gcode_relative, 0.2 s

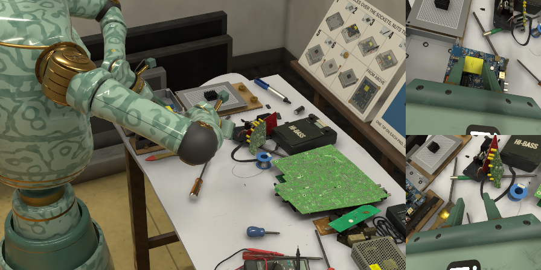R 504 -109 103, 52 53 -67, 71 -71 0, 40. L 407 84 100, 68 -4 -74, -5 -100 0, 37. Base. Camera -184 -1516 1159, 34 75 -56, 91 -41 0

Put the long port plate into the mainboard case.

T2 G91 G1 X0.0 Y0.0 Z0.0 A0.0 B0.0 C0.0 S0.5
M100 (base) -1.0 11.6 0.6
